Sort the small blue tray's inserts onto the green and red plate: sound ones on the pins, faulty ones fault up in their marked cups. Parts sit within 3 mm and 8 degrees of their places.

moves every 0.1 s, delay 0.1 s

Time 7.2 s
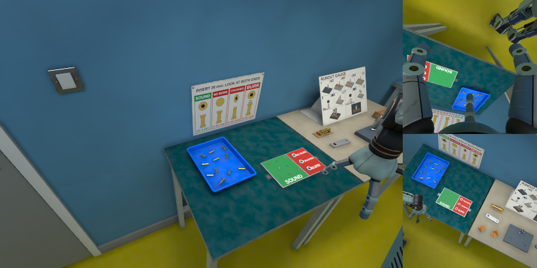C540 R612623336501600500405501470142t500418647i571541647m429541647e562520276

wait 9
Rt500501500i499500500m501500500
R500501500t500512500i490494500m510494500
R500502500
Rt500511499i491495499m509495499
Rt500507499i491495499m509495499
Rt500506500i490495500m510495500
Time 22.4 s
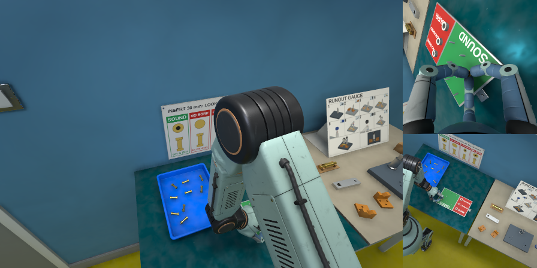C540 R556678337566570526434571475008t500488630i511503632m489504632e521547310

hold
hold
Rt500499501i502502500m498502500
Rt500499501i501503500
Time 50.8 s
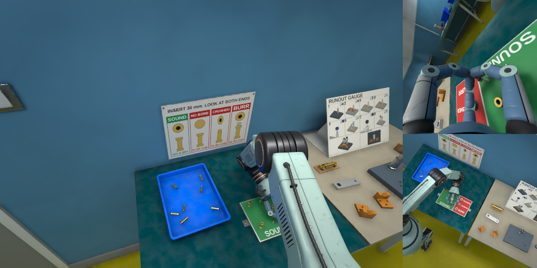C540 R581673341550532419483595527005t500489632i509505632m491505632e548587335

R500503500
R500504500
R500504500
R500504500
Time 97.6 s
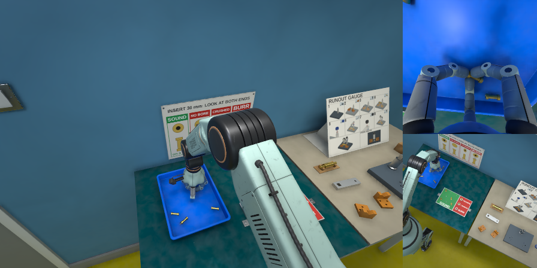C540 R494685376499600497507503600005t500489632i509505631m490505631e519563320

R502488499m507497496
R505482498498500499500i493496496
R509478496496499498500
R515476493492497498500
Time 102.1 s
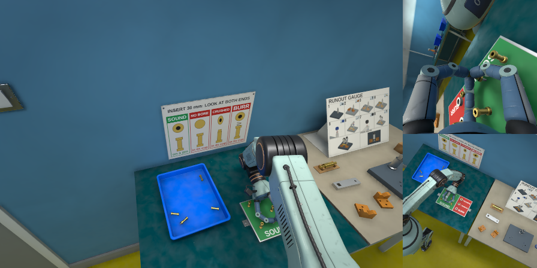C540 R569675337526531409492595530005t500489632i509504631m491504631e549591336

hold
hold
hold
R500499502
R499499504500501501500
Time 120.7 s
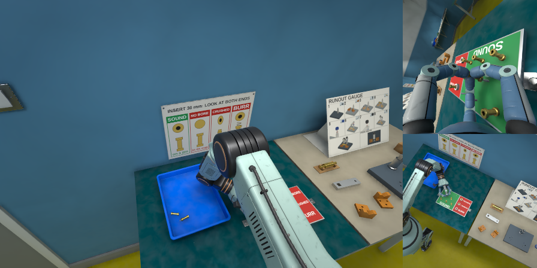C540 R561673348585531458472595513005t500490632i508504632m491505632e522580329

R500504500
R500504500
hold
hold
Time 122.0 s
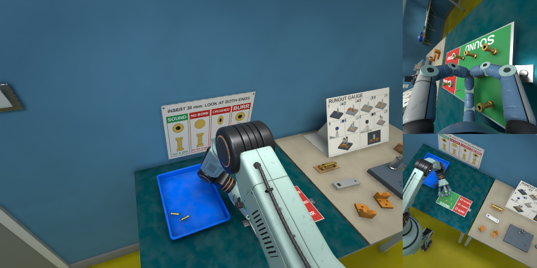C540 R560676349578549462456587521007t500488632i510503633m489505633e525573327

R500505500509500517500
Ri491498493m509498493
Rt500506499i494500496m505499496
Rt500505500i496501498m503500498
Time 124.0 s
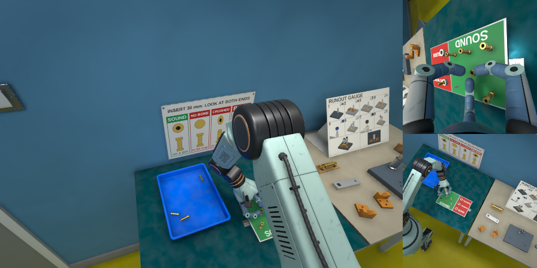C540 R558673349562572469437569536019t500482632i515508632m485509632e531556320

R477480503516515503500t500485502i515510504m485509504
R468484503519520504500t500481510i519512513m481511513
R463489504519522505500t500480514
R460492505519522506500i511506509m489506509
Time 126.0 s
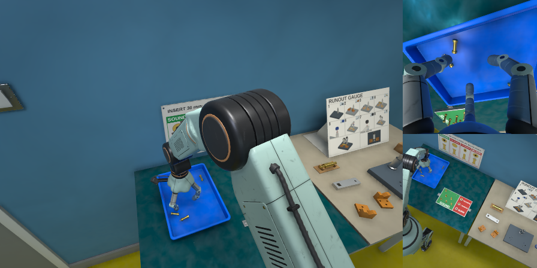C540 R483671359500600500544500590072t500456646i538522646m462522646e516547306

R495511496501500500500
R490521492501501500500
R492522493
R497516497
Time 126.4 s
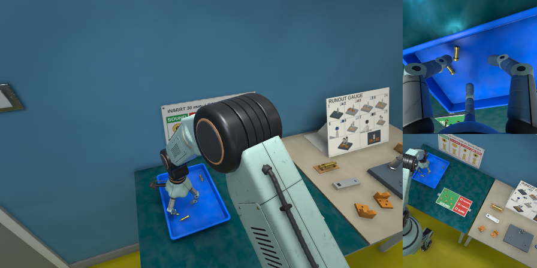C540 R481676357500600501545499589072t500456646i538522646m462522646e514549307

R500512499
R500509500
R500505504
R501501509
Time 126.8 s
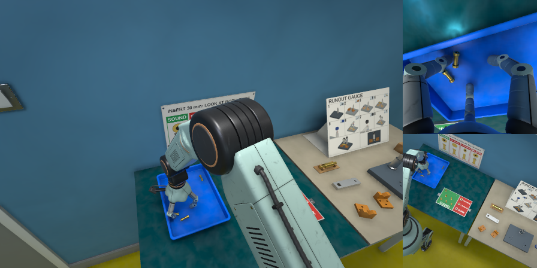C540 R480681358500600501545499589072t500456646i538522646m462522646e512553310

R501500511
R501500511
R501500512
R502500513
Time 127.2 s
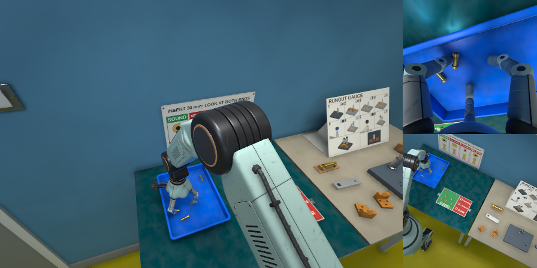C540 R481681363500600501545500589072t500456646i538522646m462521646e513555312

R502500513
R501500512
R501500512
R501500511
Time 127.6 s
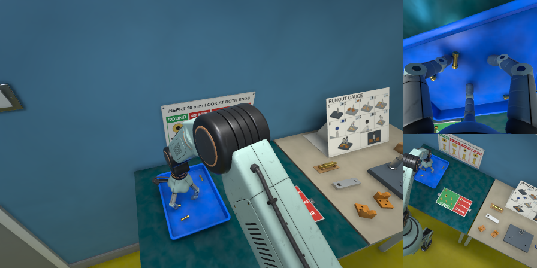C540 R481681367500600501545500589072t500456646i538522646m462522646e513557313

R501500509
R501500507
R500500504
hold
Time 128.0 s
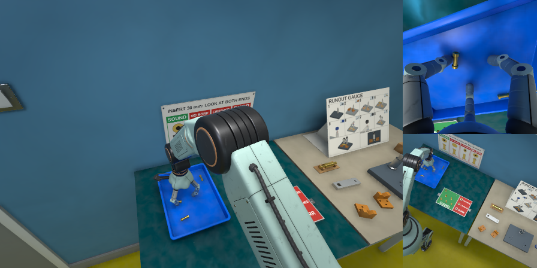C540 R482681371500600501545500589072t500456646i538522646m462522646e513559315

hold
R500500500
hold
hold
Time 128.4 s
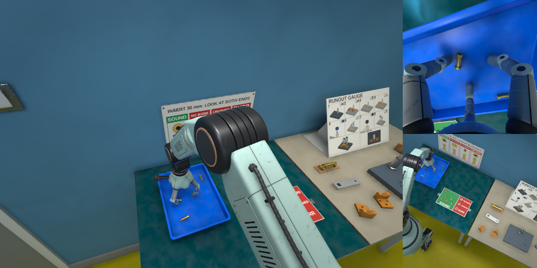C540 R482681371500600501545499589072t500456646i538522646m462522646e513559315

hold
R500499500
R500494499
R500489499500498500500t500504496i495497493m505497493
R499490499500486500500t500509492i489494486m510494486
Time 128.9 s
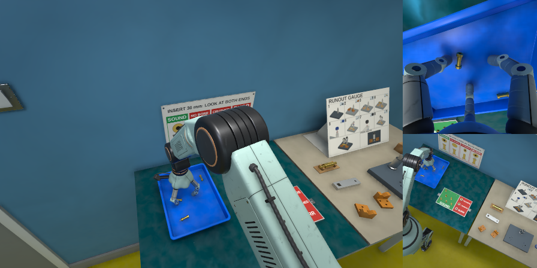C540 R482680371500600501545499589072t500456646i538522646m462522646e514559315

R499496499500474500500t500512487i490494487m510495487
R499498500500469500500t500512490i491494492m509495492
R499498501499468500500i491494498m509495498
R499497501500467500500i489494500m511494500
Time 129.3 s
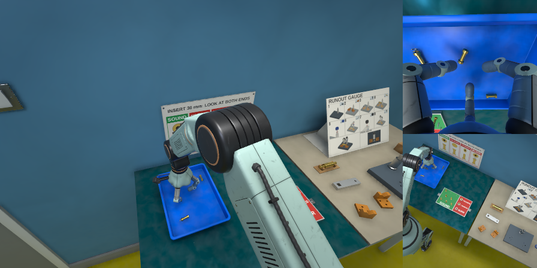C540 R481677371500600501514499599046t500469634i526515633m473515633e514557313

R500497500500468500500t500502499i494497500m506497500
R500496500500468500500t500505500i495498500m505497500
R499497501500467500500t500506500
R499497501500468500500t500505500i498499500
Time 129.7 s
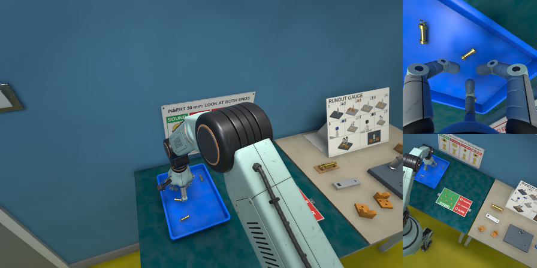C540 R481676371500600501465499594029t500474633i518510633m482510633e514556313

R499497500500468500500t500504500
R499496500500467500500t500500499m501499499
R499496500500468500500t500503498i495497497m505497497
R499497501500468500500t500503500i500499500m501500500
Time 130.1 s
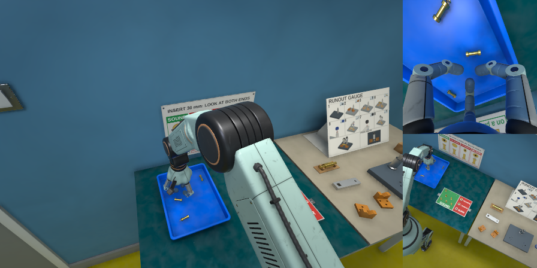C540 R481675371500600500425500566023t500479633i516509633m484509633e514556313

R499498501500468500500t500503499i496498498m504498498
R499498500500468500500t500501501i502501501m498501501
R499498500500470500500m498501501
R500499500500481500500
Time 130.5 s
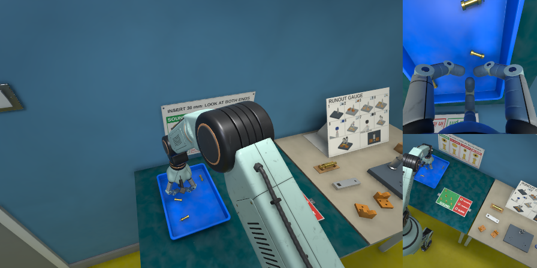C540 R480673371500600501403500523016t500482632i513508631m487508631e514555312

R500500500
hold
hold
R500506497500501499500
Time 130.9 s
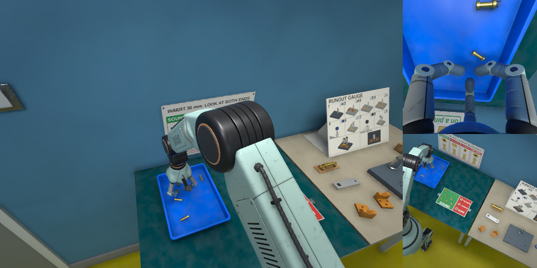C540 R480673371500600501400500507020t500482632i515509632m485509633e514555312

R501511494500502499500
R501513493500502498500
R501513493500502498500
R501513492499503499500
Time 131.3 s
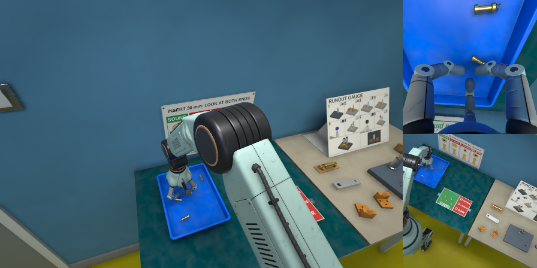C540 R481677369502600500400502509020t500482632i515509632m485509633e513557313

R501513493499502499500
R500513494500501499500
R500512495t500505500i496498500m504498500
R500508497
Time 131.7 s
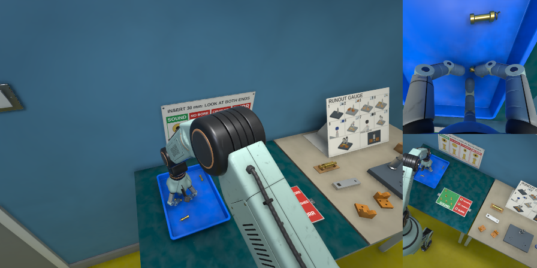C540 R481683366503600500401503512020t500482632i515509632m485509633e511559314

R500506499t500505500i496498500m504498500
Rt500504500i496497500m504497500
Rt500504500i496497500m504498500
Rt500504500i500500501m500500501
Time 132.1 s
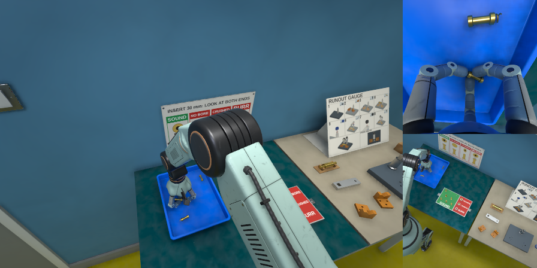C540 R481685366503600500401503512010t500488632i511507632m489506632e511560314

Rt500501499i498499499m502499499
Rt500503497i495497496m505497496
Rt500505495i492495493m509495493
Ri491495494
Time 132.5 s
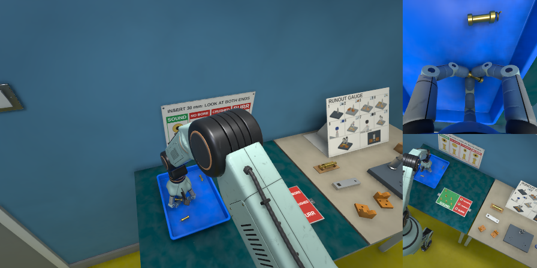C540 R481685366503600500401503512007t500489632i510506632m490506632e511560314

hold
hold
Ri493496496m507496496
hold
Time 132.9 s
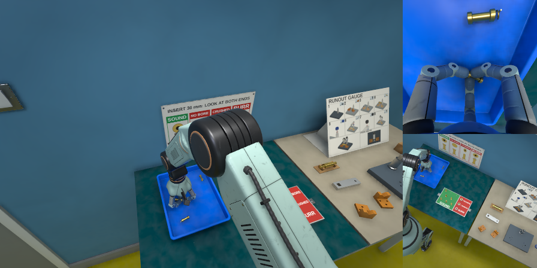C540 R481685366503600500401503512005t500490632i509505631m491505631e511560314

R501498500
R501493500
R504487500500500498500
R508482500499500495500
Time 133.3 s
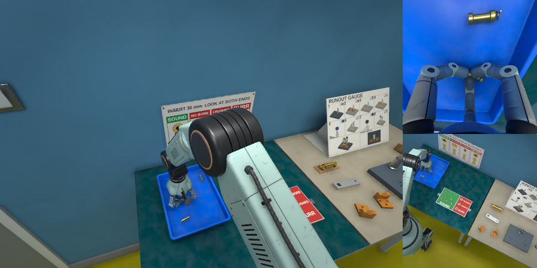C540 R481684366503600500401503512005t500489632i509505632m491505632e511559314

R513480500499500492500
R520480499499500489500
R528481499499500486500
R535482498498500483500
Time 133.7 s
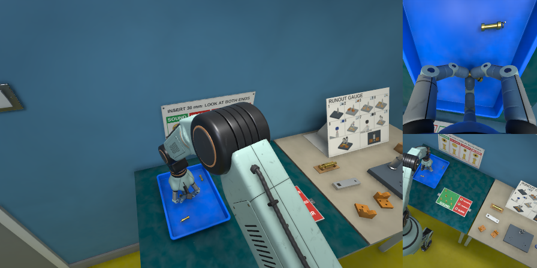C540 R487676365514599499402514512005t500489632i509505632m491505632e512555311

R541485498498500481500
R546487498498500480500
R549490498497500479500
R550492498497500479500
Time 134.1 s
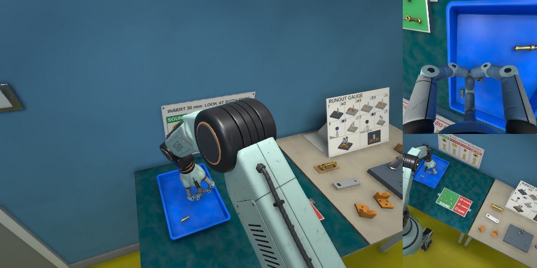C540 R505669364539592496409540511005t500489632i509505632m491505632e514553311

R552495498498499479500
R551497498498499479500
R552500498497500478500
R552502498497500478500
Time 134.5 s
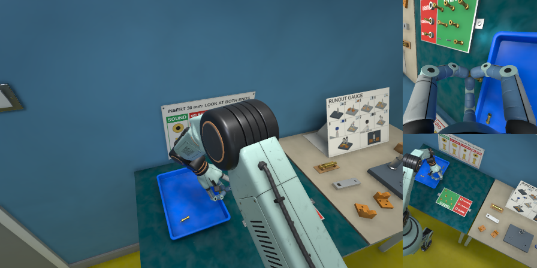C540 R528666363565576493425565509005t500489632i509505632m491505632e516555314

R550504498498499478500
R547506498498499479500
R542508498498500481500
R536510498498500483500
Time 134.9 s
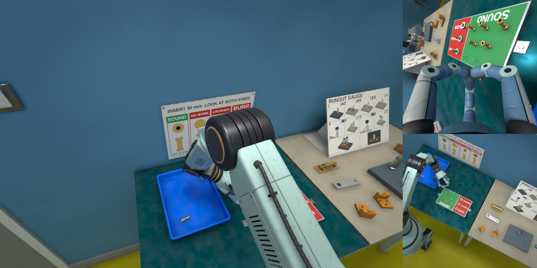C540 R550666362585552491448585506005t500489632i509505632m491505632e518564320

R527511499499500486500
R519513499499499489500
R510511499499499493500
hold
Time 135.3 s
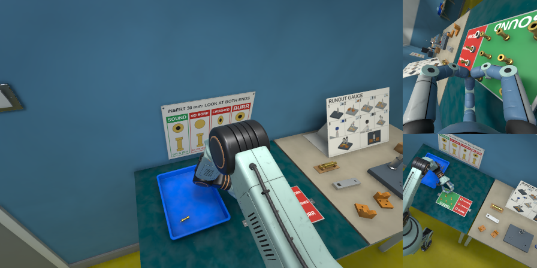C540 R563670362594533490467594504005t500489632i509505632m491505632e520575326

Ri494495495
R500500500
hold
R500501501
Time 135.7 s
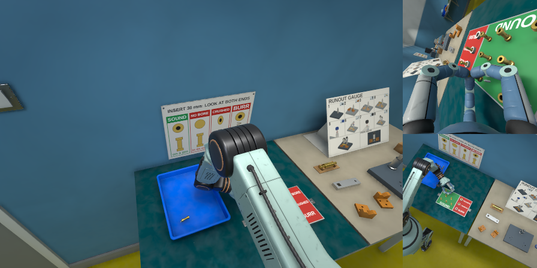C540 R564672361595531490470595503005t500489632i509505632m491505632e520577327

R500504501
R500506501
R500505501
R500504500
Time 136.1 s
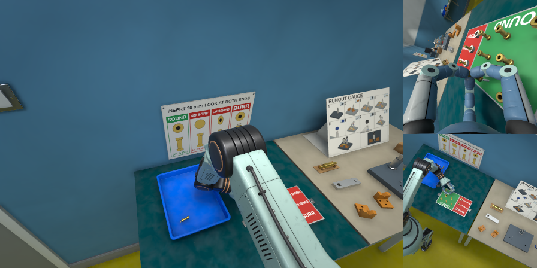C540 R564673362595531490470595503005t500489632i509505632m491505632e520578327

R500504500
R500503500
hold
R500501500
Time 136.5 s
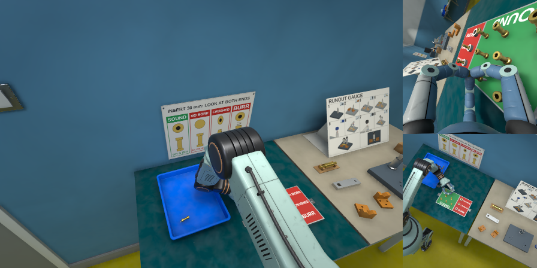C540 R564675362595531490470595503005t500489632i509504632m491505631e520580328

hold
hold
R498500500i493496495m506495495
R496500500500500501500
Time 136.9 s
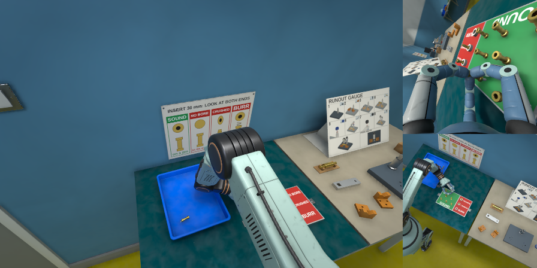C540 R564675362595531490470595503005t500489632i509504631m491505631e520580328

R495500501501500503500
R495501501501500506500
R497503500501500514500
R499504500502500522500
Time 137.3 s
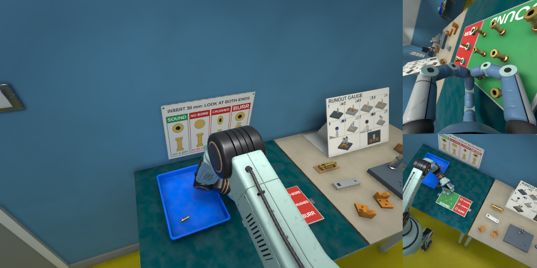C540 R562676362592537490463593504006t500489632i510504633m490504632e520575326

R500503500503501528500
R500504500503501528500
R501503500502500519500i490498493m508498495
hold
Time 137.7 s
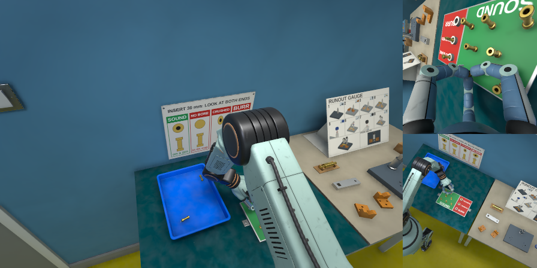C540 R562677362575566492435575508006t500489631i511503633m489503632e527562323

hold
hold
Rt500502500i495499497m504499498
Rt500500501i500499500m500499500
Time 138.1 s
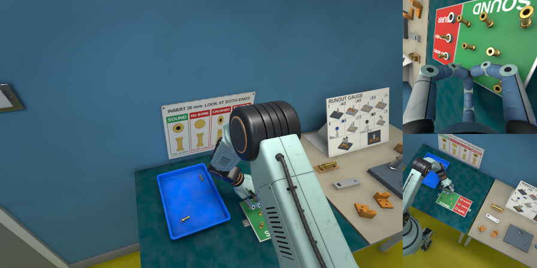C540 R562677362570571492430571508006t500489630i510503632m489503632e529559321

Rt500498500i502501500m498501500
Rt500496500i504502500m496502500
Rt500496500i504503500m496503500
hold
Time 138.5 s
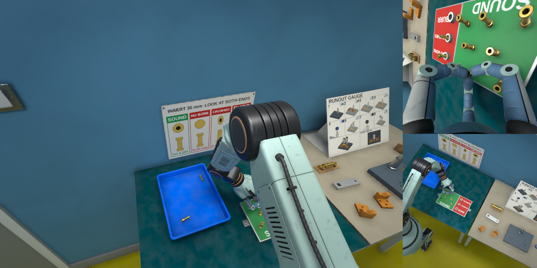C540 R562678362570571492430571508011t500486630i513504632m487504632e529560322

Ri503503500m497503500
Rt500499501i501503500
Rt500498501m499503500
Rt500498501
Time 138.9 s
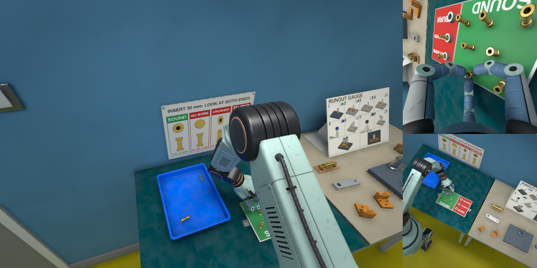C540 R562678362570571492430571508018t500484631i516508632m484507632e529560322

Rt500499501
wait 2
R499494500
R498487500
R493481499502502503500
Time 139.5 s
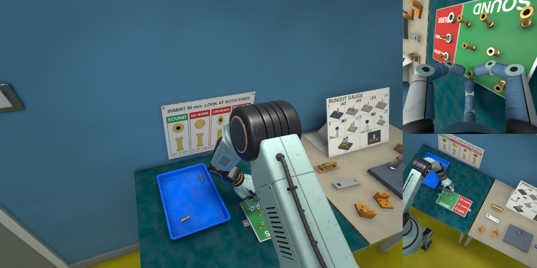C540 R562676362570571492430571508020t500482632i515508632m484509632e529559321

R485478498503503506500t500494500i505504500m495503500
R473479496505505510500t500484503i516510505m485509505
R462482496506506513500t500481510i519511513m481511513
R457487495506507514500t500481513m485509512
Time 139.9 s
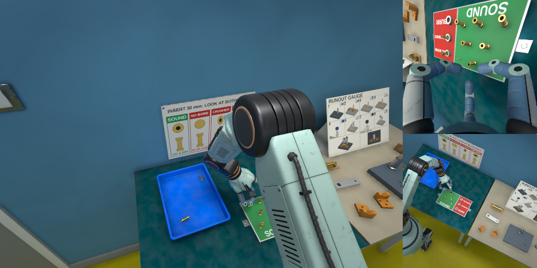C540 R553668361561579494423562516039t500472634i524514635m476513635e529550315

R454491494506508515500i510506509m490507509
R453493494506508515500i505503503
R452495495505508515500
R452498495505508515500m499500500
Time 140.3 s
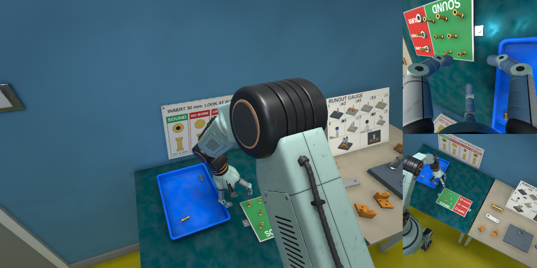C540 R532664359543590496414542530070t500458647i537522646m462522647e527543308

R452500494504509516500t500498500
R452502494504509516500
R453504495503509515500
R456507495503509515500
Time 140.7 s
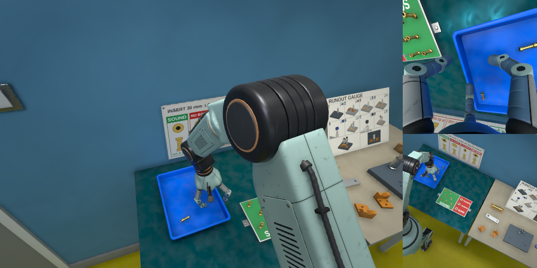C540 R508664356519598498412518544072t500456646i538522646m462522646e523540303

R461511495503508515500
R471514496502506513500
R481515498501505509500
R491510499500503505500
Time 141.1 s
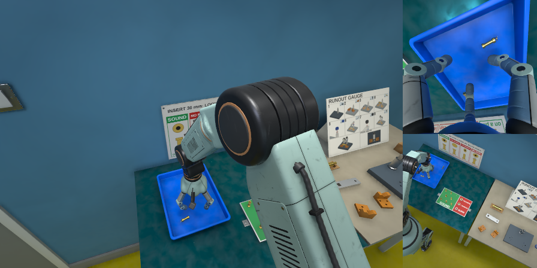C540 R495669355503600500415502553072t500456646i538522646m462522646e521541303

R497503500
hold
hold
R504510493500498500500
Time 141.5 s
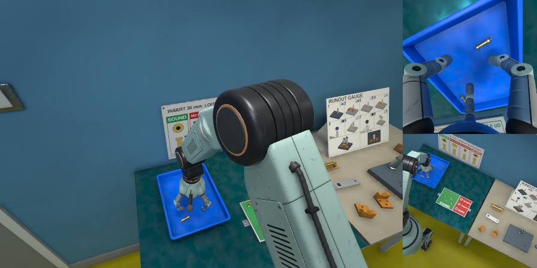C540 R493671355500600500416500554072t500456646i538522646m462522646e521542304

R506519487500497500500
R505519490
R503513497
R502509500
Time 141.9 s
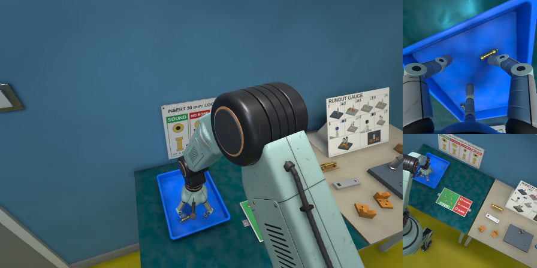C540 R495677351500600500414500552072t500456646i538522646m462522646e520544305

R502507501
R505504503
R508502504
R510502505
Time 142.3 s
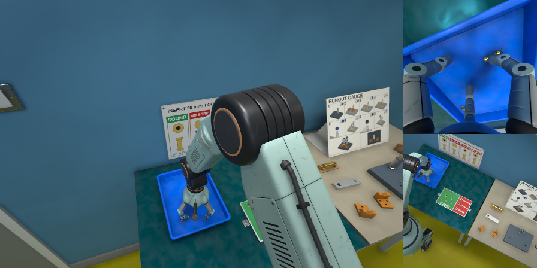C540 R497679352500600500414500552073t500456646i540523646m462522646e520545307

R510502505i498499501
R511502506i497498501
R511502506i496497501
R511502506i493496500
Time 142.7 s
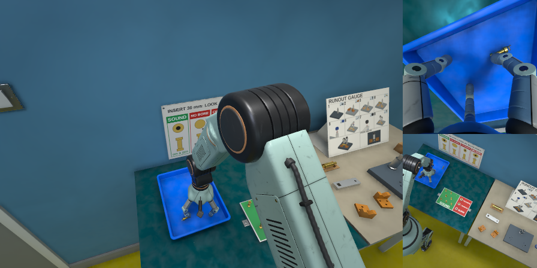C540 R501679354499600500414499552076t500456646i543525647m462522646e523545308

R509502505i492495500
R503501502i495497500
R499500499
Ri496498500
